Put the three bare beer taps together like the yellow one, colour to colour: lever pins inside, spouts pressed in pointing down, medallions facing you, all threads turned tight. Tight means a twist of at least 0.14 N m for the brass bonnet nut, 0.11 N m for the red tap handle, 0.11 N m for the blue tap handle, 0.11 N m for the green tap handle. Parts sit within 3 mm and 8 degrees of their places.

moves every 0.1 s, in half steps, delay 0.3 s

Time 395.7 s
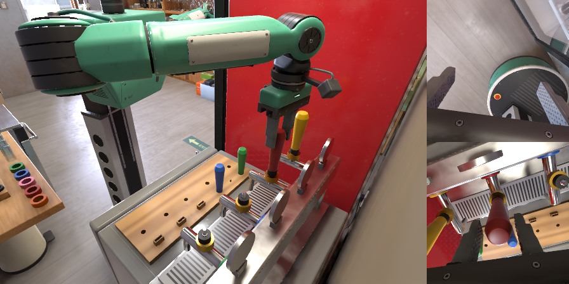C533 R534569360499600501429500429043e443518338 L511650561500600500502500400110e485529622

R497498500500502500460
R497498500500500500460
R497500500500500500468
hold
R497500500501524499500
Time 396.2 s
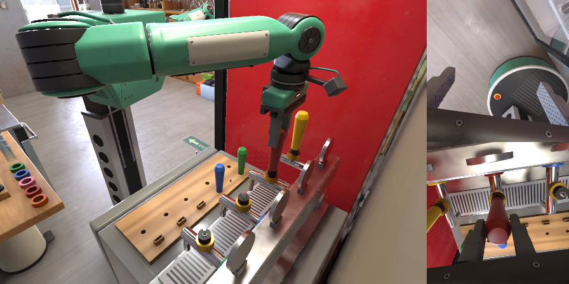C533 R534569360499600500437500423031e443518338 L511650561500600500502500400110e485529622

R499500499501566499500
R499502499500596500500e503490506
R499502499499606499500
R496504499499606499500
R497504497499608499500
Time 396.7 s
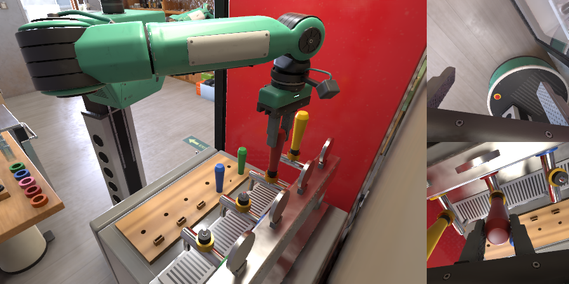C533 R534569360499600501415499447031e443518338 L511650561500600500502500400110e485529621

R497504497499608499500
R497504497499606499500e503486506
R496504499499606499500
R497504497499608499500
R497504497499608499500
